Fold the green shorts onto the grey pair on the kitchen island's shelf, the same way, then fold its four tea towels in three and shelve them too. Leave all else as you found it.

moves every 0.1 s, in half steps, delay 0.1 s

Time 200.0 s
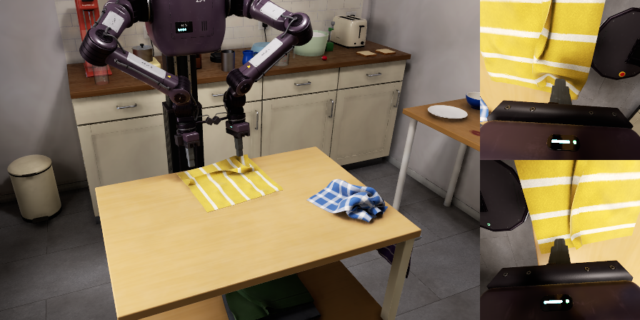C528 R460687587509598481543479412000e396576576 L504687608509598482456520587000e556574636

R505530489 L508528492
R506510485 L512510488
R509498480 L513500484502500501500
R513496475502500501500 L518498479504500502500
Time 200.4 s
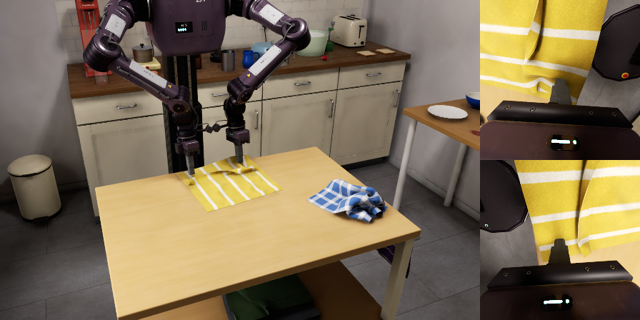C528 R461692584509598481543479412000e398578576 L506692606509598482456521587000e556576636

R515498471 L520498478
R514500467502500501500 L524498475502500501500
R514498467504500502500 L522498475
R514498469 L520498474502500501500
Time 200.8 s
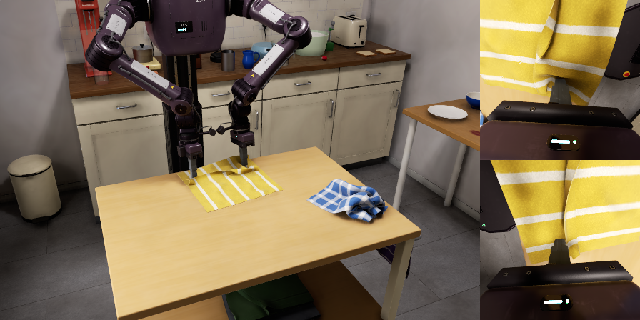C528 R464692577508598483544481412000e400577576 L511692600509598484456518588000e557574636

R514498469502500501500 L519500476
R513498471e519494497 L521500476502500501500
R514498469502500501500e523494497 L521498476504500502500
R514498467502500501500 L521498476e496492494
